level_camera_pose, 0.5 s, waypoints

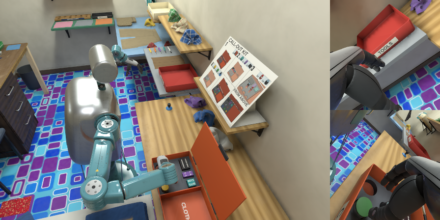R -17 914 571, -1 99 14, -13 -14 98, 49, tips 15 15 124, 21 79 125, 4 79 125. L -239 849 1377, 0 100 0, -94 0 -34, 96, tips 15 12 123, 21 -106 124, 4 -106 125. Base. Camera 1012, 0 66 75, 100 0 0
R496728393499599514487486598049t500500500i500500500m500500500 L440712594500600500406500466096t500500500i500500500m500500500 B500500500

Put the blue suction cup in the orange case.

R496705393498599514487486598049i500499500 L441689594
